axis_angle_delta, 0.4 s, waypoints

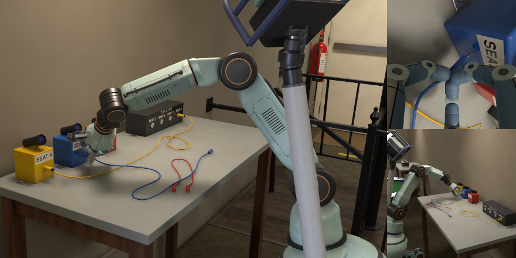R 630 166 858, 56 -27 -79, 36 -78 52, 2, tips 0 -10 133, 5 3 129, -9 6 134. Base. Camera -238 1186 1336, 43 -86 -27, -88 -46 5

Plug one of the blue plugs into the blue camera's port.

position: 0.2 0.4 0.3; rotation: -0.01 -0.96 0.28 12.7; gripper: 0.0; thumb: 0.0 0.4 -0.3; index: 0.0 0.0 0.1; middle: 0.5 -0.4 -0.4
base: 0.0 0.0 0.0
